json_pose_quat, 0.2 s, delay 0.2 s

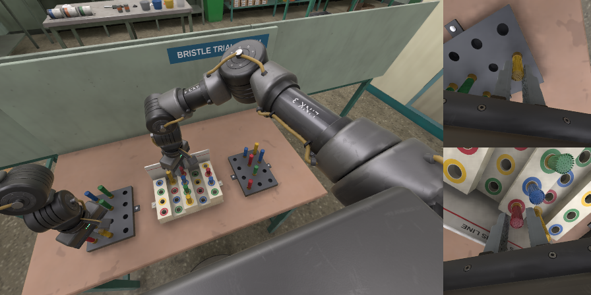R 507 5 104, 0 0 -100, -74 67 0, 27. L 381 294 72, 0 0 -100, -77 64 0, 16. Base. Camera 122 -25 689, 58 -21 -79, -34 -94 0
{"right": {"position": [0.507, 0.005, 0.104], "rotation": [0.001, 0.408, -0.913, 0.001], "gripper": 0.027}, "left": {"position": [0.381, 0.294, 0.072], "rotation": [0.000, 0.426, -0.905, 0.001], "gripper": 0.016}, "base": [0.000, 0.000, 0.000]}

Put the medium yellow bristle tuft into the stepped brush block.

{"right": {"position": [0.507, 0.004, 0.122], "rotation": [0.000, 0.407, -0.913, 0.000]}, "left": {"position": [0.381, 0.294, 0.083], "gripper": 0.000}}
